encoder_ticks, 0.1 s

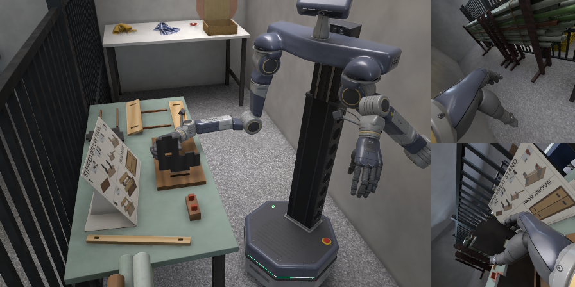R joints 31 13 -2 74 99 -52 -4, 587 -269 151, 51 85 10, 86 -51 0, 79, tips 15 -1 125, 20 93 126, 4 94 126, -13 93 122, -28 91 109. L joints 95 61 -61 134 50 -101 50, 359 380 251, 13 -3 -99, -82 -56 -9, 96, tips 15 12 123, 21 -106 124, 4 -106 125, -13 -107 122, -28 -104 102. Torso joints 566. Base. Camera 1222 681 916, -57 -61 -55, -73 68 0
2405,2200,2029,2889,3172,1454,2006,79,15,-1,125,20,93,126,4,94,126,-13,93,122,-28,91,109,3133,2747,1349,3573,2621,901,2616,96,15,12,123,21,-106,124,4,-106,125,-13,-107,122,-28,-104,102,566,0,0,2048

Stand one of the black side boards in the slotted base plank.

2400,2203,2032,2864,3193,1446,1973,64,17,36,123,20,76,127,5,82,125,-12,87,122,-28,92,108,3133,2747,1349,3573,2622,901,2616,96,15,12,123,21,-106,124,4,-106,125,-13,-107,122,-28,-104,102,566,0,0,2048
